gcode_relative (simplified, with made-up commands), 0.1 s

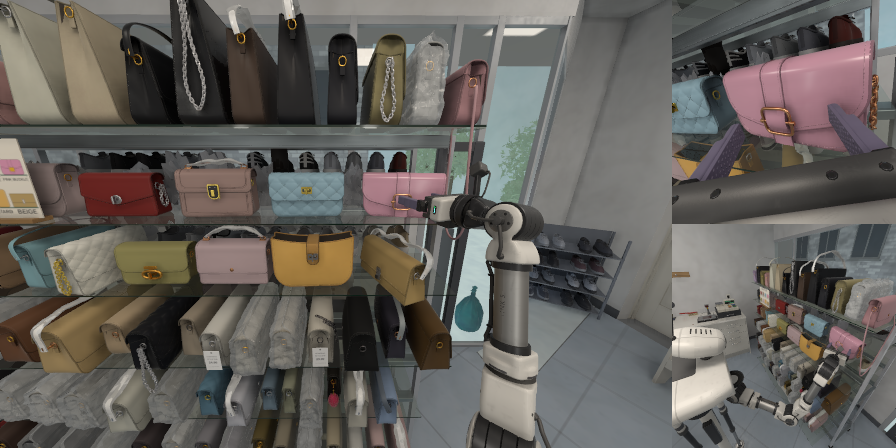R 836 -217 1390, 92 38 1, 38 -92 0, 96. Base. Head 0 17. Camera 263 0 1499, 96 0 -29, 0 -100 0

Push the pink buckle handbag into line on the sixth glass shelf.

G91 G1 X9.0 Y-3.2 Z-0.2 A0.0 B0.0 C0.0 S96.6
